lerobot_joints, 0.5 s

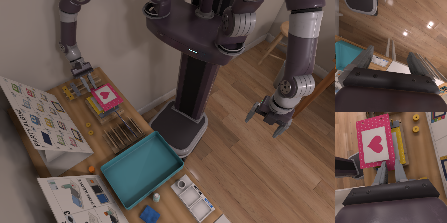R joints 38 69 20 73 51 46 24, 435 -321 884, 17 58 -80, 95 -30 -1, 23. L joints 48 12 31 100 0 36 -48, 302 453 1110, 0 0 -100, 0 100 0, 94. Torso joints 861. Base. Camera 828 361 1765, -48 -27 -83, -56 82 6
{"right_j1.pos": 37.9, "right_j2.pos": 69.2, "right_j3.pos": 19.6, "right_j4.pos": 73.2, "right_j5.pos": 51.1, "right_j6.pos": 46.3, "right_j7.pos": 24.2, "right_grip.pos": 24, "left_j1.pos": 47.7, "left_j2.pos": 12.5, "left_j3.pos": 30.9, "left_j4.pos": 100.2, "left_j5.pos": 0.0, "left_j6.pos": 36.5, "left_j7.pos": -47.7, "left_grip.pos": 100, "t1.pos": 861.3, "forward.pos": 0.0, "left.pos": 0.0, "turn_left.pos": 0.0}

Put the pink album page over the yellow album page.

{"right_j1.pos": 36.5, "right_j2.pos": 74.7, "right_j3.pos": 15.5, "right_j4.pos": 66.3, "right_j5.pos": 48.5, "right_j6.pos": 49.5, "right_j7.pos": 30.2, "right_grip.pos": 0, "left_j1.pos": 47.7, "left_j2.pos": 12.4, "left_j3.pos": 30.9, "left_j4.pos": 100.3, "left_j5.pos": 0.0, "left_j6.pos": 36.4, "left_j7.pos": -47.8, "left_grip.pos": 100, "t1.pos": 861.3, "forward.pos": 0.0, "left.pos": 0.0, "turn_left.pos": 0.0}
